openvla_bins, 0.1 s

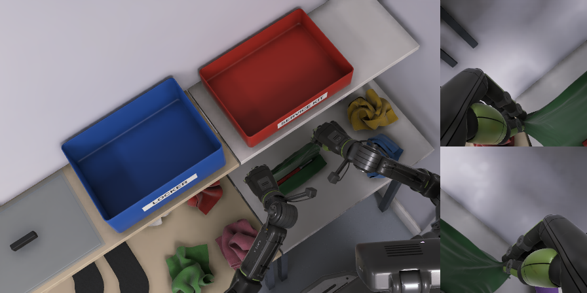R 297 -15 1892, -14 10 98, -65 -76 -1, 0, tips 17 46 125, 22 56 127, 4 49 126, -12 47 122, -28 49 109. L 126 95 1866, -6 6 100, 43 90 -3, 0, tips 14 -40 125, 23 -51 126, 4 -51 126, -13 -47 122, -27 -49 109. Base. Camera 1932, -10 -37 -92

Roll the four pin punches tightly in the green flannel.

130 131 127 129 127 127 0 128 128 128 128 128 128 128 128 128 128 128 128 128 128 128 131 132 127 129 127 128 0 128 128 128 128 128 128 128 128 128 128 128 128 128 128 128 128 128 128
